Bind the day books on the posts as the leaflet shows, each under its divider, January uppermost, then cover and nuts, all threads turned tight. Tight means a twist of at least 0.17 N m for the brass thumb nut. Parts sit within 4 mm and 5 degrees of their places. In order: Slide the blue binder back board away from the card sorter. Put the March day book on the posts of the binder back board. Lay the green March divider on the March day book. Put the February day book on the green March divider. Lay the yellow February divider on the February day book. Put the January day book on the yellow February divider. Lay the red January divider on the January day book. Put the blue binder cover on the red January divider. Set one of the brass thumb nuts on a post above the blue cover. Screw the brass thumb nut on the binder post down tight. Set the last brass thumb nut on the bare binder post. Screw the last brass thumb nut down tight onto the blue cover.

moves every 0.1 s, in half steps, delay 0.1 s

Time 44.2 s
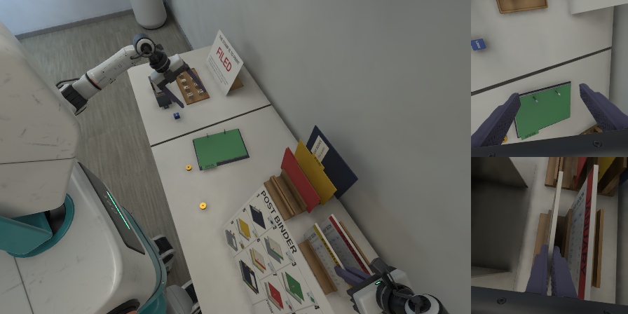C559 R575687269483591539591500541006e534607194 L458676429546589499583457535102e367637388

R496420515505504504500
R488414531508508509500
R479420555513514516500
R468430574516518521500
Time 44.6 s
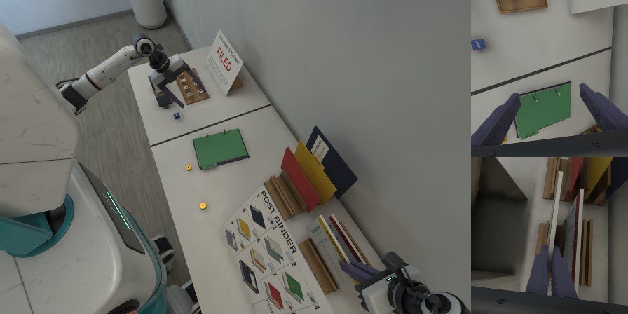C559 R574671272481589542593502538006e533604193 L458676429546589499583457535102e367637388

R460440584518520522500
R458446587517520524500e506492515
R454452589515520525500e508490519
R451456589514520524500e508492519
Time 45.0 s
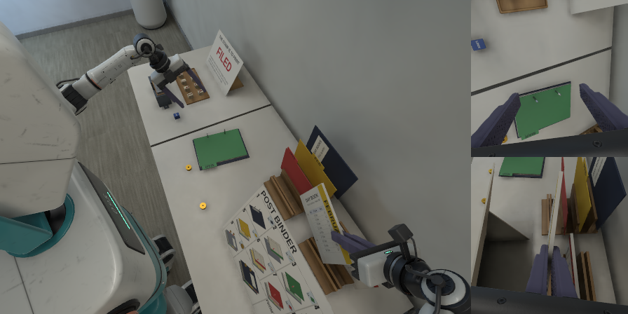C559 R566658290474580555596514525006e534602196 L458676429546589499583457535102e367637388

R448460589514520524500e508496519
R446462588514520524500
R446468588512520523500
R444472588512520523500
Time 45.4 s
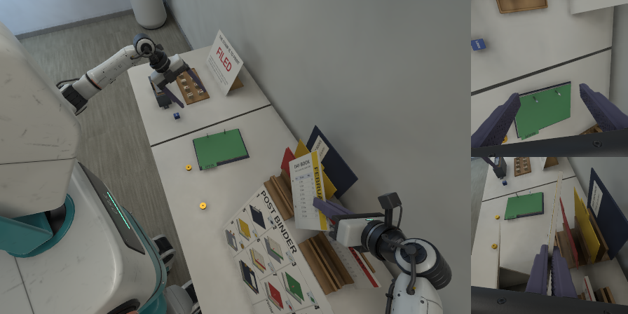C559 R554649309470569566595530512006e536601200 L458676429546589499583457535102e367637388

R442474587513520526500
R441476586513520526500
R441482586511520524500e509496533
R438486586511522524500e510494539
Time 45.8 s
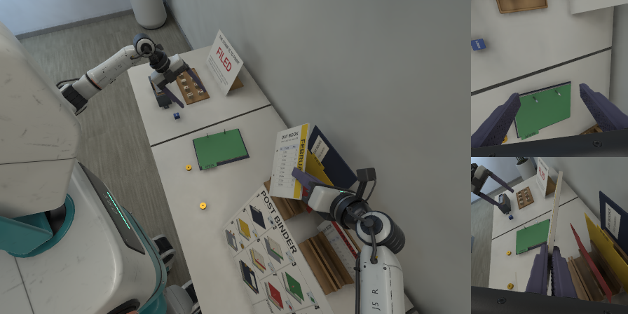C559 R542643329469557576588547501006e538601206 L458676429546589499583457535102e367637388

R436490585513522526500e509492543
R436496582511522527500e508490548
R437500580510522526500
R436504579510522526500
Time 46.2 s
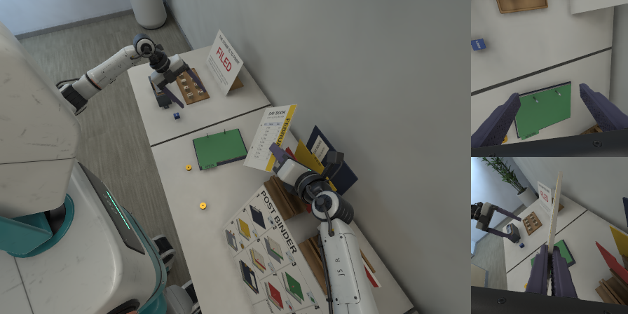C559 R528641347472545585576564491006e540599216 L458676429546589499583457535102e367637388

R432512577510522526500
R432518574511522524500
R434526568511522524500
R437534562510522526500
